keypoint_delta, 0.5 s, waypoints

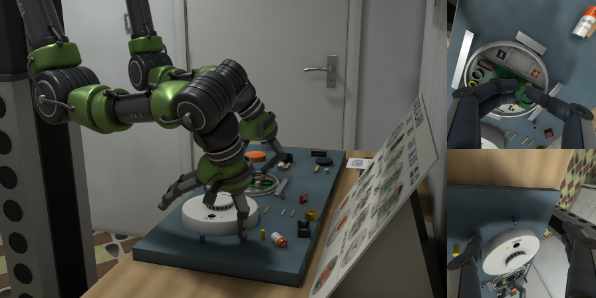R -43 354 786, -34 86 39, -91 -40 10, 126, tips 0 -75 146, 12 74 147, -12 74 147. L 72 380 1072, 0 100 -1, 100 0 8, 12, tips 0 15 129, 12 -14 131, -12 -14 131. Base. Camera 431, -1 28 96, 100 3 0

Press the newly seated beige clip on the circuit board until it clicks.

R500505500497498501505502500t500500500i500500500m500499500 L500517500506500500497500499t500499500i500500500m500500500 B500500500
